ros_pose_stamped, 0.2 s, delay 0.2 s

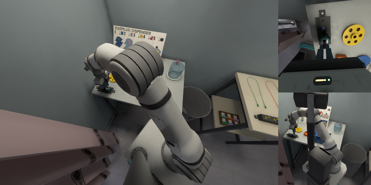R 111 610 83, 0 0 -100, 92 40 1, 8. Camera -26 191 656, 37 30 -88, 63 -78 0
pose: {position: {x: 0.1108, y: 0.6099, z: 0.0833}, orientation: {x: 0.547, y: 0.837, z: 0.003, w: 0.001}}
gripper: {position: 0.0080}

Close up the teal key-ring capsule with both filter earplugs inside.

pose: {position: {x: 0.1106, y: 0.6102, z: 0.0786}, orientation: {x: 0.547, y: 0.837, z: 0.003, w: 0.001}}
gripper: {position: 0.0066}
